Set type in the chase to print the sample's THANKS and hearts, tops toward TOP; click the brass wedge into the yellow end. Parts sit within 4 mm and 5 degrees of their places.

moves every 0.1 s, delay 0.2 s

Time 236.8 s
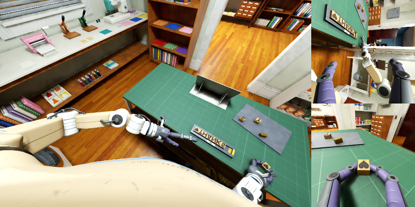C555 R648662259585536539541502409022t500482646i500520646e560601199 L530618280591534476533406491126t500575646i500426647e412586290 E510555

hold
R500499499
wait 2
Rt500511496i500482494
Rt500504499i500494498
Rt500499500i500501500
Rt500497500i500503500
Rt500495500i500505500
Rt500489500i500509500
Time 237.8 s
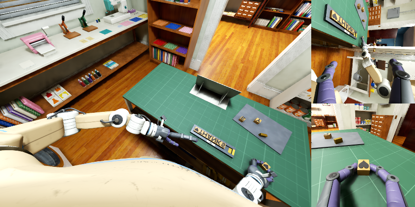C555 R648662259585536539541502409024t500481646i500521646e560601199 L530618280591534476533406491126t500575646i500426647e412586290 E510555

Rt500491500i500507500
Ri500504500
Rt500499500
hold
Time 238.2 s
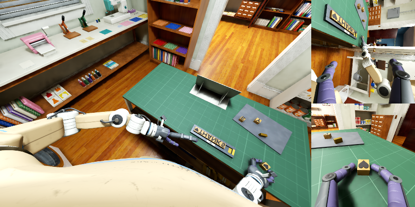C555 R647662259585536539541502409038t500473646i500528647e560601199 L530618280591534476533406491126t500575646i500426647e412586290 E510555

hold
R499498499
R499496499
R500492500499499500500
R500487500497498501500
R500480500493497502500
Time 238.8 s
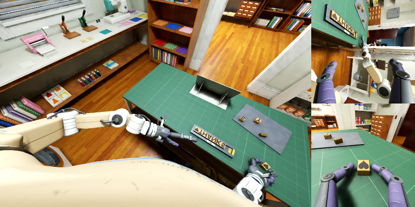C555 R647661259585536539541502409043t500470646i500530647e560600199 L530618280591534476533406491126t500575646i500426647e412586290 E510555

R499472501488495504500
R499464503484492506500
R498459506482489507500
R496457512480486508500
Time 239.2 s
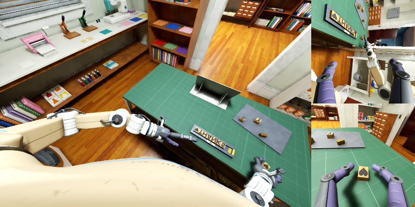C555 R647652260581545538546492412043t500470646i500530647e560598193 L530618280591534476533406491126t500575646i500426647e412586290 E510555

R495460519479484509500e533499496
R493471529480483509500e540504510
R492483538481482509500e540508526
R495497542482481509500e524514544
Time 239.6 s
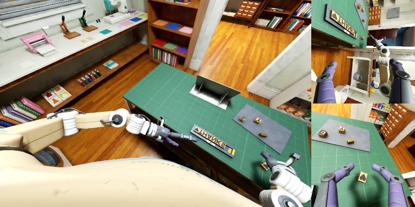C555 R646638265569562538562477425043t500470646i500530647e568596188 L530618280591534476533406491126t500575646i500426647e412586290 E510555

R500508540483481509500
R506515538485480510500
R513517536486478511500
R525513528488477511500
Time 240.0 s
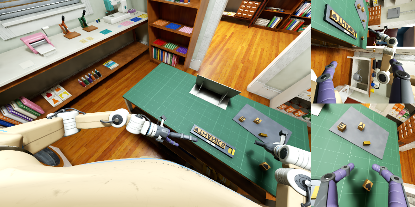C555 R644637283548581534584469456043t500470646i500530647e579601203 L530618280591534476533406491126t500575646i500426647e411586290 E510555

R536506517490476511500
R539499499492476511500
R537495484494476511500
R523496469496476510500
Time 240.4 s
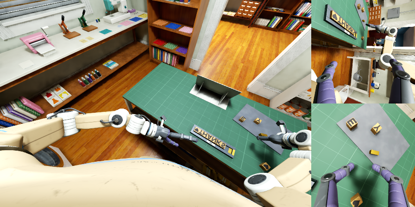C555 R655643292523592532597479491043t500470646i500530647e585600236 L530618280591534476533406491126t500575646i500426647e411586289 E510555

R507499460497477510500
R491503457498480509500
R483506459499483508500
R479509461500487506500
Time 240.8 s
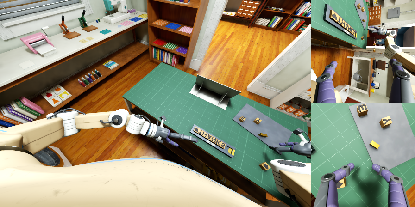C555 R662643280498595531596494526043t500470646i500530647e601590246 L530618280591534476533406491126t500575646i500426647e411586289 E510555

R478511464500492504500
R479512470499496502500
R483511475499499501500e493505497
R487510482
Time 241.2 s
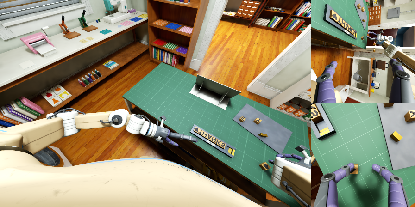C555 R654648265486594531591500541043t500470646i500530647e601590247 L530618280591534476533406491126t500575646i500426647e411586289 E510555

R492507489500500500500
R495504494
R498502497
hold
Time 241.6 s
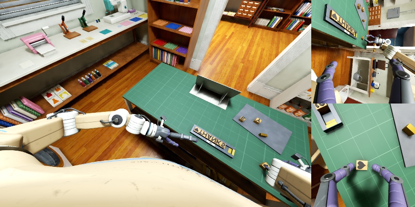C555 R649652259486594531591500542043t500470646i500530647e599592246 L530618280591534476533406491126t500575646i500426647e411586289 E510555

hold
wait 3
R498497499
hold
hold
